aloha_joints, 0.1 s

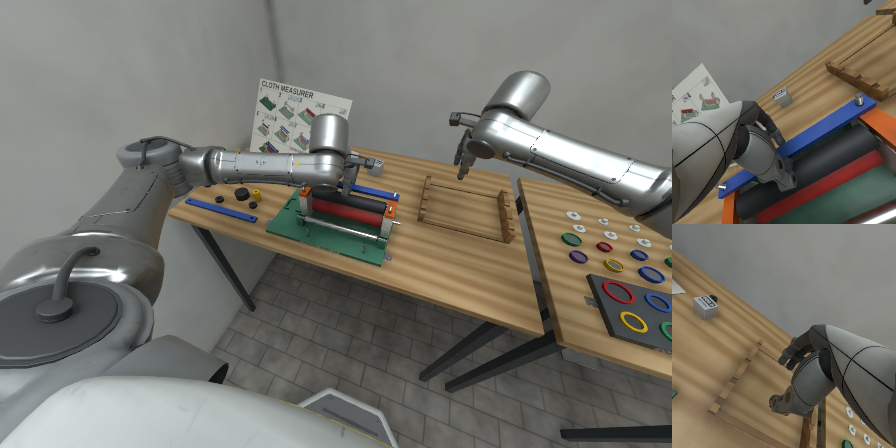R joints 78 43 -65 96 53 -81 70, 758 -97 183, 0 0 -100, 100 0 0, 50, tips 13 18 134, 25 84 135, 6 84 135, -11 84 131. L joints 61 58 -63 122 43 -82 79, 648 179 116, 1 -1 -100, -100 -2 -1, 11, tips 17 -32 122, 18 -71 123, 7 -48 68, -11 -47 60. Torso joints 695. Base. Camera 131 29 543, 63 24 -73, 35 -94 0
[1.073, 1.007, -1.093, 2.137, 0.755, -1.431, 1.381, 0.11, 0.017, -0.032, 0.122, 0.018, -0.071, 0.123, 0.007, -0.048, 0.068, -0.011, -0.047, 0.060, 1.357, 0.745, -1.140, 1.682, 0.918, -1.405, 1.220, 0.48, 0.013, 0.018, 0.134, 0.025, 0.084, 0.135, 0.006, 0.084, 0.135, -0.011, 0.084, 0.131, 0.695, 0.000, 0.000, 0.000]

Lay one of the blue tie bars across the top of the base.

[1.073, 1.007, -1.093, 2.137, 0.755, -1.431, 1.381, 0.19, 0.016, -0.025, 0.122, 0.017, -0.076, 0.123, 0.007, -0.046, 0.075, -0.011, -0.044, 0.067, 1.357, 0.745, -1.140, 1.682, 0.918, -1.405, 1.220, 0.48, 0.013, 0.017, 0.134, 0.025, 0.083, 0.135, 0.006, 0.084, 0.135, -0.011, 0.084, 0.131, 0.695, 0.000, 0.000, 0.000]
